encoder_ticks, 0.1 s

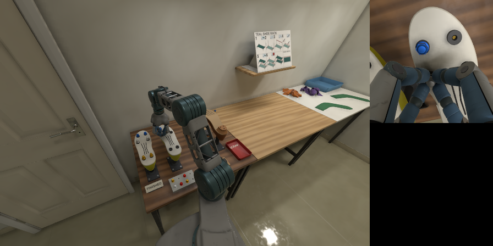R joints 23 -35 31 80 -1 69 162, 650 25 199, 0 0 -100, -87 -50 0, 13, tips 0 -16 155, 15 0 155, 0 16 156, -17 0 156. Torso joints 582. Base. Camera 19 130 794, 71 -30 -64, -39 -92 0
2315,1650,2401,2958,2040,2832,3896,13,0,-16,155,15,0,155,0,16,156,-17,0,156,582,0,0,2048

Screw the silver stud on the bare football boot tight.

2317,1647,2402,2956,2040,2832,3863,17,0,-18,154,17,0,154,0,18,155,-18,0,155,582,0,0,2048
